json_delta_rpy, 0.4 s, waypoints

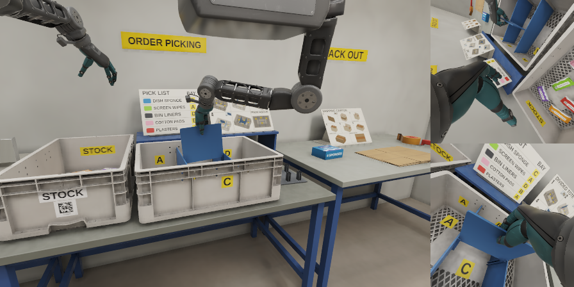R 392 27 299, 3 -5 -100, 100 -2 4, 0, tips 15 40 125, 24 54 126, 6 55 125, -10 43 56. L 500 444 525, 58 26 -77, -8 96 26, 96, tips 15 12 123, 21 -106 124, 4 -106 125, -13 -107 122. Base. Camera -553 257 497, 92 -29 -25, -30 -95 1

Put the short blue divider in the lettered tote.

{"right": {"position": {"x": 0.6, "y": -9.4, "z": -82.1}, "rotation": {"roll": 4.4, "pitch": -0.5, "yaw": 0.0}, "thumb": {"thumb_x": 2.0, "thumb_y": 14.5, "thumb_z": -5.1}, "index": {"index_x": -1.7, "index_y": -7.8, "index_z": -2.8}, "middle": {"middle_x": -0.4, "middle_y": -6.9, "middle_z": -3.2}, "ring": {"ring_x": 0.0, "ring_y": -0.4, "ring_z": 0.0}}, "left": {"position": {"x": -0.2, "y": -0.4, "z": -0.2}}, "base": {"forward": 0.0, "left": -0.1, "turn_left": 0.0}}
